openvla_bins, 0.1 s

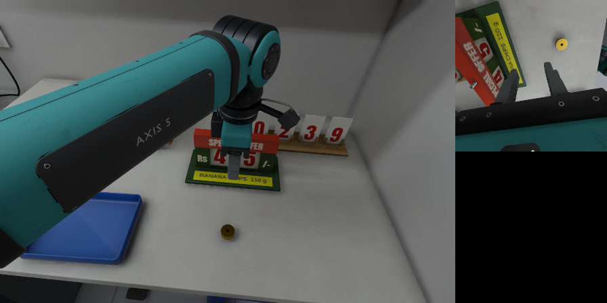R 13 25 499, -4 73 69, -8 68 -73, 44. Camera 497, 4 -72 -69

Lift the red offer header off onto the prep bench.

130 111 133 128 128 128 103
